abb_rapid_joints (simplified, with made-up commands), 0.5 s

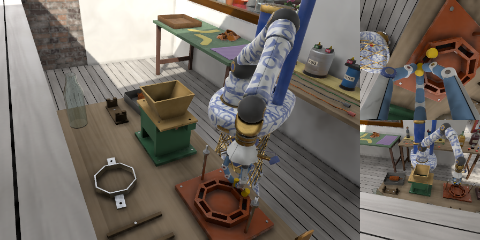R joints -51 40 -31 94 28 50 26, 510 256 63, 5 6 -100, 95 -30 3, 13, tips 0 -15 146, 13 6 146, -12 7 146. Torso joints 442. Camera 1100 464 663, -66 -51 -55, -64 77 6
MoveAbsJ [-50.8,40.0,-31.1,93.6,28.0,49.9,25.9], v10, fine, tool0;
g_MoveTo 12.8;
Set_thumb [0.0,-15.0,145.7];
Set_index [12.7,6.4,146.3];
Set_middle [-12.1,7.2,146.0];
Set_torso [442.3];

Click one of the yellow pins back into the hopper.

MoveAbsJ [-51.8,35.8,-32.9,89.9,23.1,58.5,26.9], v150, fine, tool0;
g_MoveTo 0.2;
Set_thumb [0.0,2.8,135.8];
Set_index [-12.2,-6.6,129.4];
Set_middle [10.8,-6.9,130.1];
